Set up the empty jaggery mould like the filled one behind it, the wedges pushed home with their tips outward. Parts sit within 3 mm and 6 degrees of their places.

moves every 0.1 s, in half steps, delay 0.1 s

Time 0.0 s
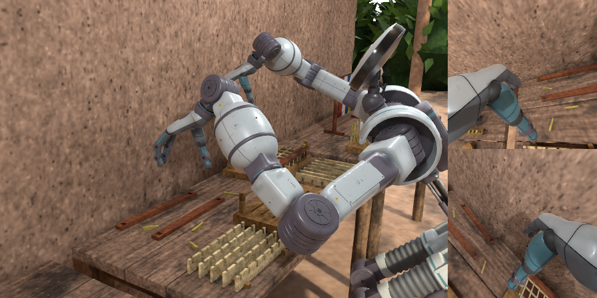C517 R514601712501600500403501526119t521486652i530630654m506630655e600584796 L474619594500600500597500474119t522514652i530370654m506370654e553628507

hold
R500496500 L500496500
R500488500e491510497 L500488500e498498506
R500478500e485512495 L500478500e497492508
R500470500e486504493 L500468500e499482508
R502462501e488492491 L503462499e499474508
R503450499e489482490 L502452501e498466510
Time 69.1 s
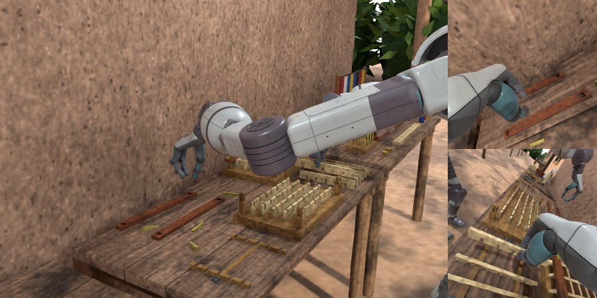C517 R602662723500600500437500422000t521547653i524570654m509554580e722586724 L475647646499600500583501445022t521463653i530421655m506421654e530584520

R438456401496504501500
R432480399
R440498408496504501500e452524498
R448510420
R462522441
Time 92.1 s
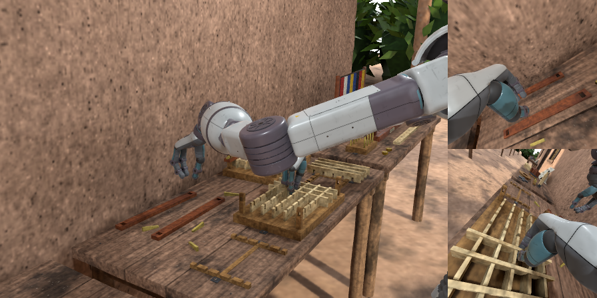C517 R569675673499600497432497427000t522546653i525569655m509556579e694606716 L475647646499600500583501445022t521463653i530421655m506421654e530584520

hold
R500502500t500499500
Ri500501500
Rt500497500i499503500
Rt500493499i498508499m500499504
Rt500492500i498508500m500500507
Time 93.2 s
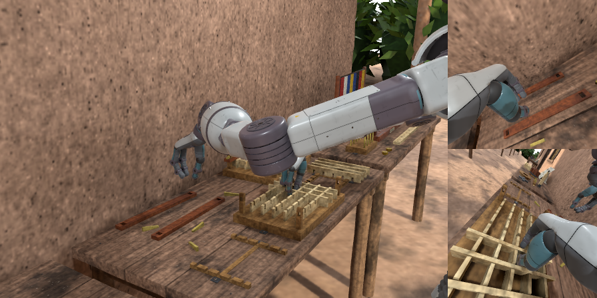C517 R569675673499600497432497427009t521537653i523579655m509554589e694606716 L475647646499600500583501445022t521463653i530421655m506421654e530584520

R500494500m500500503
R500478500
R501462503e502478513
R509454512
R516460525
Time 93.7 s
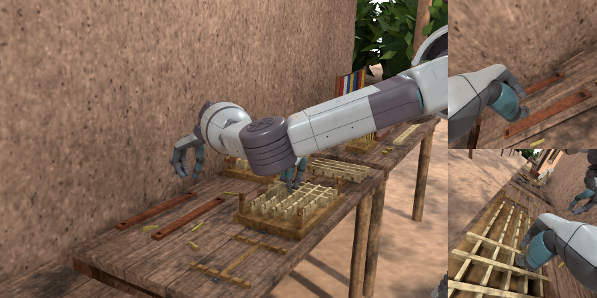C517 R569670674499600497432497427009t521537653i523579655m509554593e694605717 L474647646499600500583501445022t521463653i530421655m506421654e530584520

R530478541500498500500
R540492561
R554500581501498498500
R564502600501498498500
R571502609501498498500
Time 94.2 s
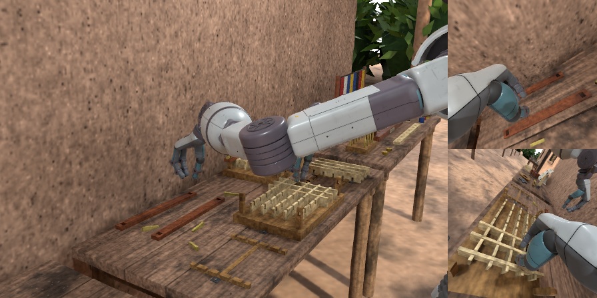C517 R579666688499600498433498426009t521537653i523579655m509554593e703599720 L475647646499600500583501445022t521463653i530421655m506421654e530584520

R574502614501498498500e560462515
R576500615501496498500e555460513
R575500616503496499500e552462510
R575500616
R576502615503498497500
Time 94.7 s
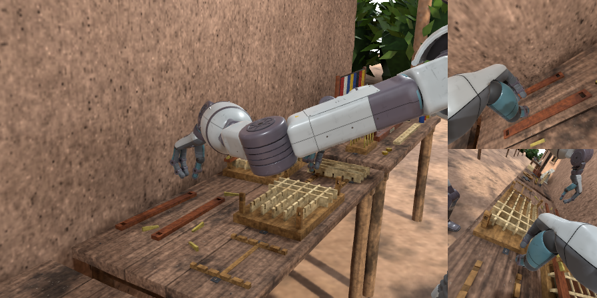C517 R598666717499600498435498424009t521537653i523579655m509554593e718589723 L474647646499600500583501445022t521463653i530421655m506421654e530584520

R572502611
R568500605501498496500
R560504592501498498500e516480504
R552510579503498499500
R536526558503498499500
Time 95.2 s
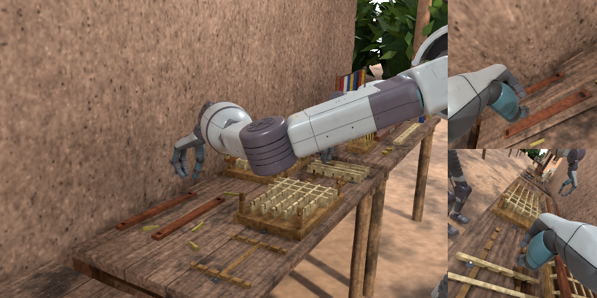C517 R615666743500600499436499423009t521537653i523579655m509554593e726584724 L475647646499600500583501445022t521463653i530421655m506421654e530584520

R523544536
R509544516
R502532505
R500516500
hold
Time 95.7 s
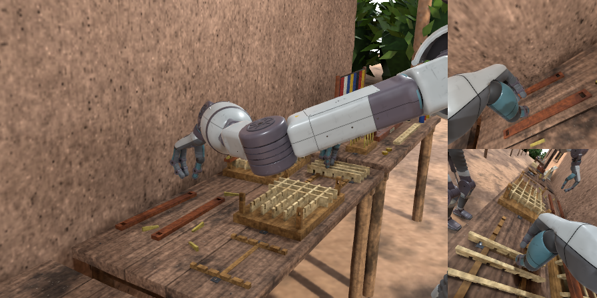C517 R619675750501600500437500423009t521537653i523579655m509554593e725586723 L474647647499600500583501445022t521463653i530421655m506421654e530584520

hold
hold
hold
R500510500t500503500i500497500
R503520499t500505500i500495500
R503528499
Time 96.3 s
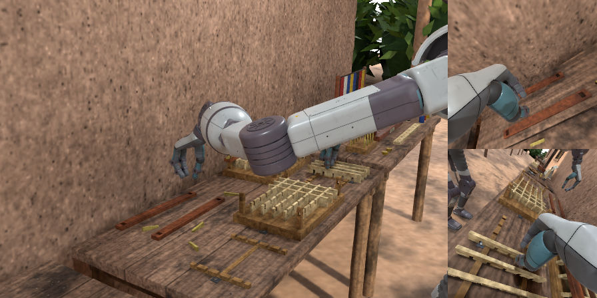C517 R620676750501600500437500423008t521538653i523579655m509554593e725587723 L475647646499600500583501445022t521463653i530421655m506421654e530584520

R500526500499500502500t500504500i501495500
R498518499t500504500i501495500
R500510500t500504500i501495500
Rt500504500i501495500
Rt500499500i500498500
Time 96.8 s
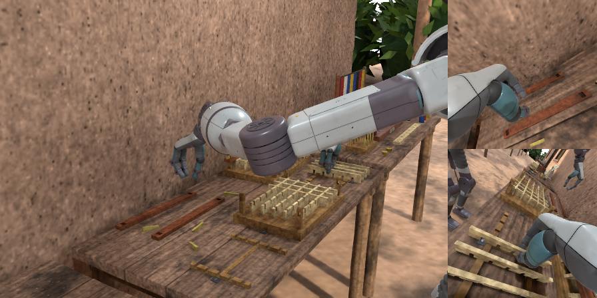C517 R620681749500600499437499423000t522544653i525571655m509554593e724589722 L475647646499600500583501445022t521463653i530421655m506421654e530584520

Rt501505498i501494498m500500499
Rt501512496i502488495m500499496
Rt501517494i502485494
Rm500500496
Rm500500496
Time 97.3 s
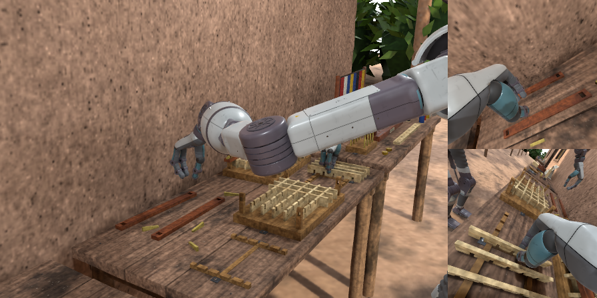C517 R620681749500600500437500423000t522546653i525569655m509553590e724589722 L475647646499600500583501445022t521463653i530421655m506421654e530584520

R500500500t502515495m500500496
Rm500500496
R499494497
R498480495m500500496
R492466487
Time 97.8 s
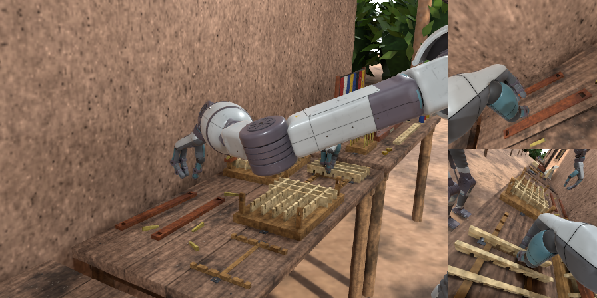C517 R620681749500600500437500423000t521546652i525569655m509554584e724589722 L475647646499600500583501445022t521463653i530421655m506421654e530584520

R484460475m500501497
R474454461e505478508
R465442449
R457428438m500501498
R449420424
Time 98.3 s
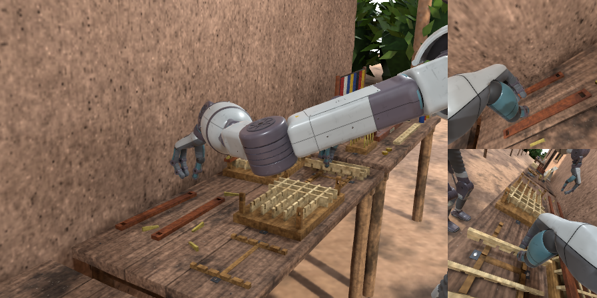C517 R615670742500600500437500423000t521546652i525569655m509555580e726585724 L475647646499600500583501445022t521463653i530421655m506421654e530584520

R443422411
R437432403
R431448396497502501500e466504505
R427466391496504501500e459512502
R426480388495506502500e451522499
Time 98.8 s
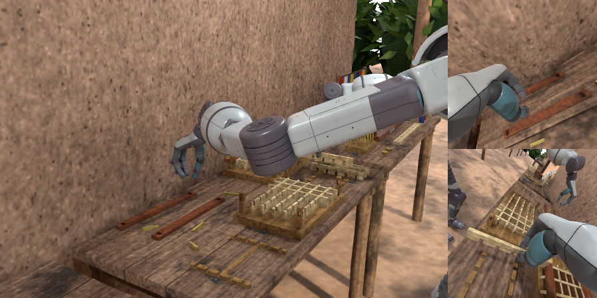C517 R600653720500600500436500423000t521546652i525569655m509556578e722583725 L475647646499600500583501445022t521463653i530421655m506421654e530584520

R424494385
R426504388497504503500
R426512388497504503500
R429522391497504501500
R433530397497502501500e428540482
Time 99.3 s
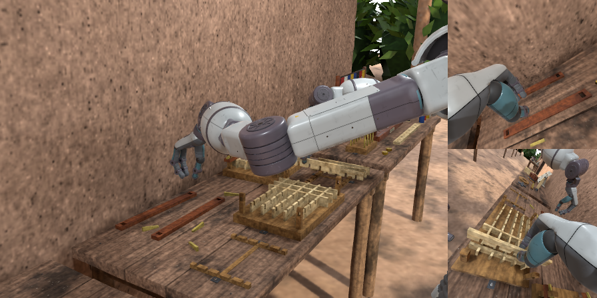C517 R581651692499600497433497426000t521546652i525569655m509556578e707591724 L475647646499600500583501445022t521463653i530421655m506421654e530584520

R440532408
R447530423
R457528436
R468524448
R478520462
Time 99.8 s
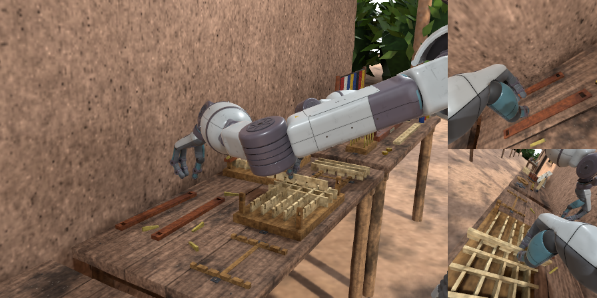C517 R566659670499600497433497426000t521546652i525569655m509556578e691601719 L474647646499600500583501445022t521463653i530421655m506421654e529584520

R486518480
R494514494
hold
R500500500
hold
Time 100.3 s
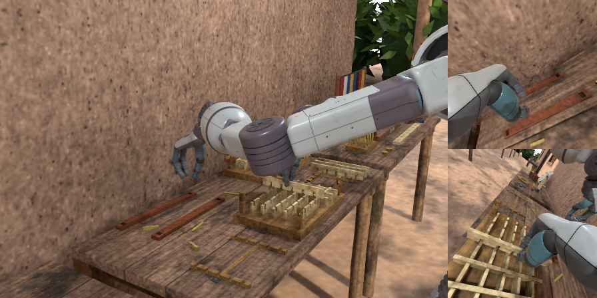C517 R563663664499600497432496426000t521546652i525569655m509556578e687604716 L475647646499600500583501445022t521463653i530421655m506421654e529584520

hold
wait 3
R501510498500498500500
R501518498498496499500
R501524498
R499520502
